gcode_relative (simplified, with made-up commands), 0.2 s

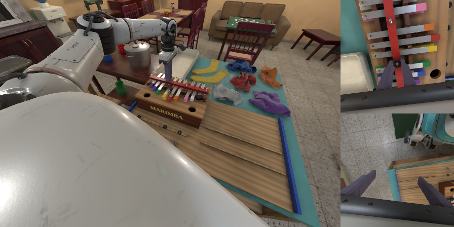R 304 -319 496, 0 0 -100, 0 100 0, 128. L 568 461 174, 0 0 -100, -95 -32 0, 22. Base. Head 42 52. Camera 126 50 586, 46 41 -78, 67 -74 0

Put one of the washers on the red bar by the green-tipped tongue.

T2 G91 G1 X0.1 Y0.3 Z-4.6 A0.0 B0.0 C0.0 S0.0
